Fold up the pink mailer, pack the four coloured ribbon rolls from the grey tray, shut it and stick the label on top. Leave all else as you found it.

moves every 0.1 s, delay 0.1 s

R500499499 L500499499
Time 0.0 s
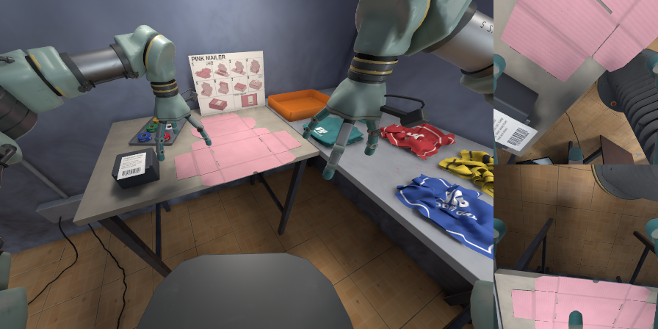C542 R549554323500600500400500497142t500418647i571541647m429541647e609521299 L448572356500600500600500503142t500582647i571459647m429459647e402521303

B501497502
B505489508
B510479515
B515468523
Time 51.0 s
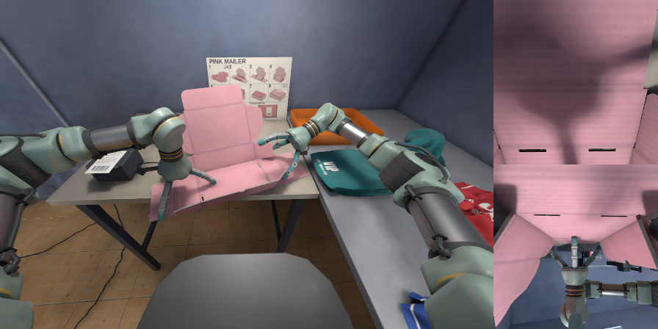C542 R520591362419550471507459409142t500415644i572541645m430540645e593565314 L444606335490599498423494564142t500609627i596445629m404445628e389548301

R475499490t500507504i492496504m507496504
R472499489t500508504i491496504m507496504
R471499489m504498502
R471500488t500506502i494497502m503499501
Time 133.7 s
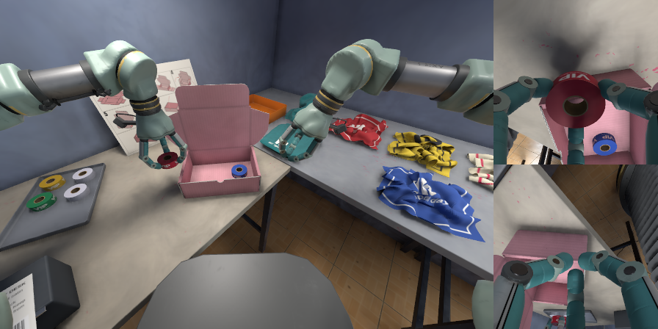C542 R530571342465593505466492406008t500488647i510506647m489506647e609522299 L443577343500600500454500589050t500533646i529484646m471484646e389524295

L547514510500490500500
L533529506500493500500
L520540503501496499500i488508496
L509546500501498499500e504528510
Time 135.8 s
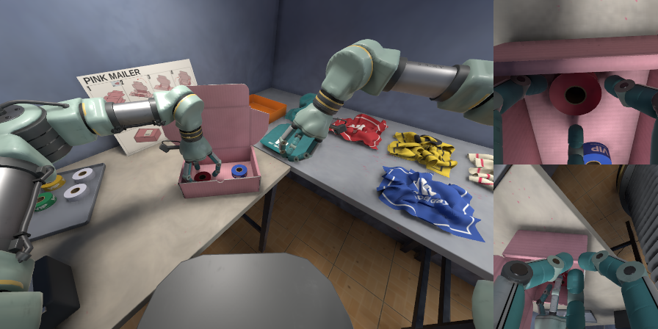C542 R530572341464593505466492406008t500488647i510506647m489506647e609522299 L461592347500600501443500582066t500541646i536480646m464479646e402531307

L477458494500494500500
L465470492500492500500t500504500i504498500m497498500
L453483489499490500500
L445492487500488500500
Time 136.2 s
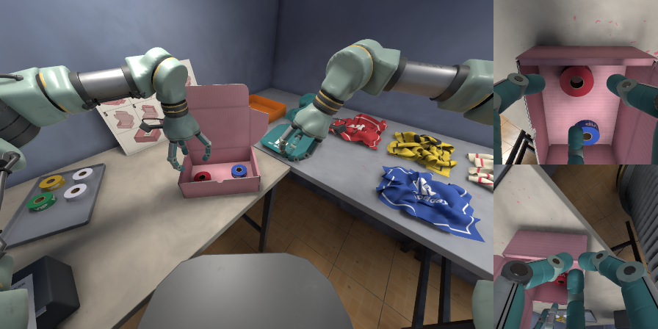C542 R530572342464593505466492406008t500488647i510506647m489506647e609522299 L451578345500600501437500577072t500544646i538478646m462478646e395524300

L441498487500488500500
L441500487500490500500
L441501487500492501500
L442502487500493501500
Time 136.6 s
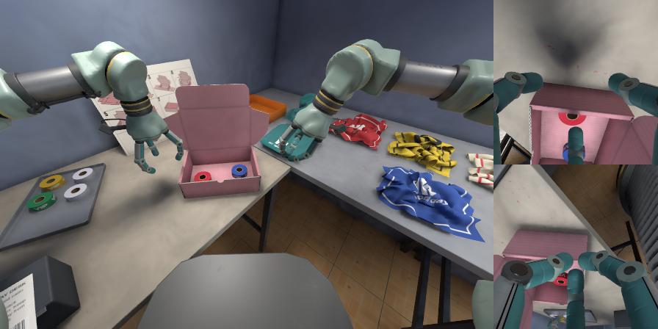C542 R530571342464593505466492406008t500488647i510506647m489506647e609522299 L430577341500600500426500568074t500545646i539478646m461477646e381526288

L442502487500493501500
L442502487500493500500
L441502487500493500500
L441502488500494500500
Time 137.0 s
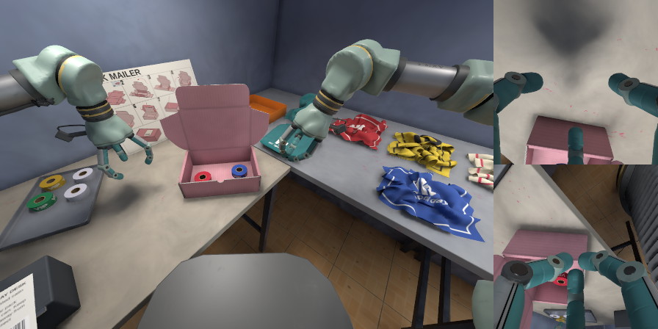C542 R530571342464593505466492406008t500488647i510506647m489506647e609522299 L408578336500600501421500561074t500545646i540478646m461477646e370529275

L442502487499494501500
L442502487500493501500
L442502487500493501500
L442502488500493500500
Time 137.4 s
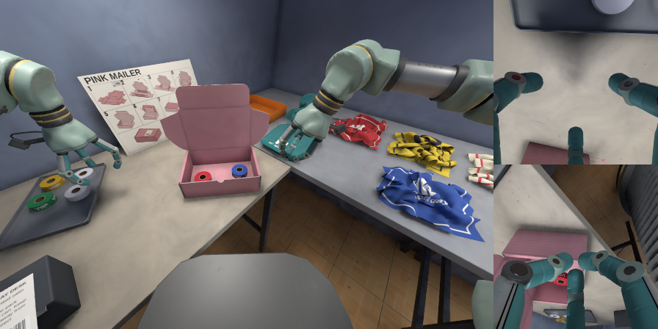C542 R530571342464593505466492406008t500488647i510506647m489506647e609522299 L386580332500600500416500554074t500545646i540478646m461477646e364532264

L442502488500494501500
L442502487500493501500
L442502487500493501500
L443502487500493500500
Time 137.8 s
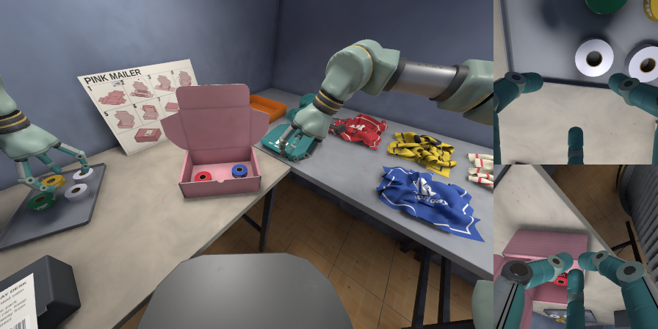C542 R530571342465593505466492406008t500488647i510506647m489506647e609522300 L364581327500600500411500546074t500545646i540478646m461477646e361535257

L443502487500494501500
L446502488500494501500
L463500491
hold
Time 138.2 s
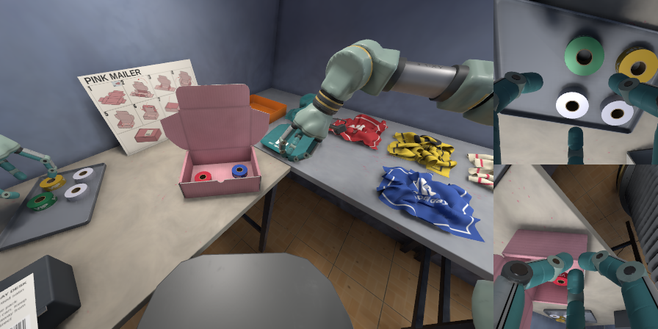C542 R530571342465593505466492406008t500488647i510506647m489506647e610522300 L346582323500600500408500540074t500545646i540478646m461477646e360536255

hold
hold
hold
L501519500500497500500
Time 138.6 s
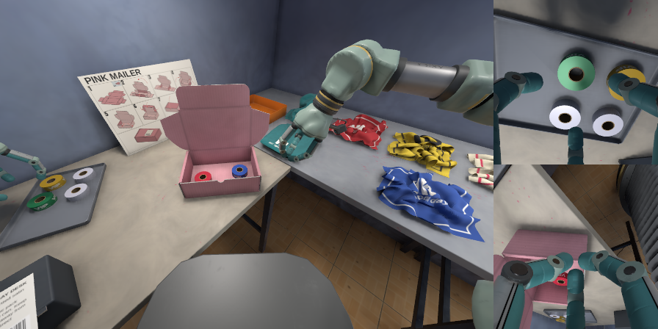C542 R530571342465593505466492406008t500488647i510506647m489506647e610522300 L341583322500600500408500539074t500545646i540478646m461477646e360536255

L501539500500495500500
L501545499500495500500
L501534499501497500500
L502524499
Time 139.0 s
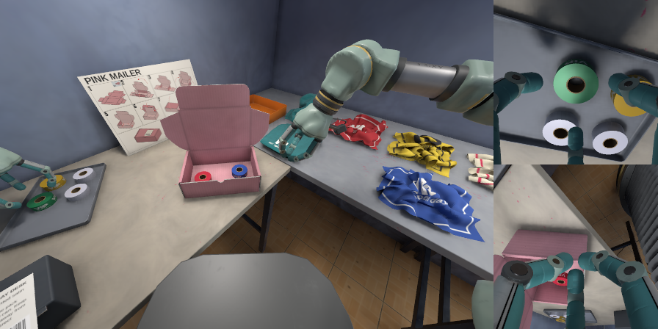C542 R530571342465593505466492406008t500488647i510506647m489506647e610522300 L341594323500600499406500534074t500545646i540478646m461477646e359541255

L502519499
L502512499
hold
hold
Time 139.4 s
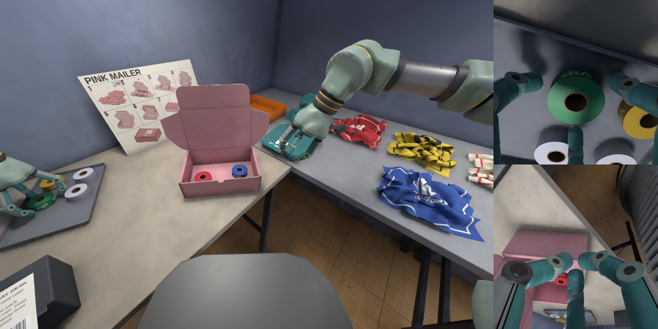C542 R530571342465593505466492406008t500488647i510506647m489506647e610522300 L342602323500600500406500533074t500545646i540478646m461477646e359544254

Lt500496501i496502501m503502501
Lt500488501i490505501m510506501
Lt500488500i490506500m510506500
Li493504500m507504500
